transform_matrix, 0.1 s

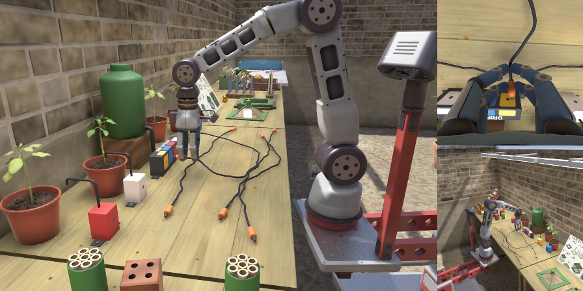R 772 -23 64, 1 0 -100, 11 99 0, 0, tips 18 -8 147, 18 8 148, -18 14 146, -18 -10 145. Base. Camera 686 881 409, 0 -95 -33, -100 1 -1
matrix: -0.994 0.108 0.011 0.772 0.108 0.994 0.002 -0.023 -0.010 0.003 -1.000 0.064; gripper: 0.000; thumb: 0.018 -0.008 0.147; index: 0.018 0.008 0.148; middle: -0.018 0.014 0.146; ring: -0.018 -0.010 0.145
base: 0.000 0.000 0.000

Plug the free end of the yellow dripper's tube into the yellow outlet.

matrix: -0.988 0.152 -0.042 0.785 0.152 0.988 0.003 -0.029 0.042 -0.003 -0.999 0.048; thumb: 0.018 0.024 0.126; index: 0.018 -0.035 0.115; middle: -0.018 -0.025 0.120; ring: -0.018 0.028 0.120
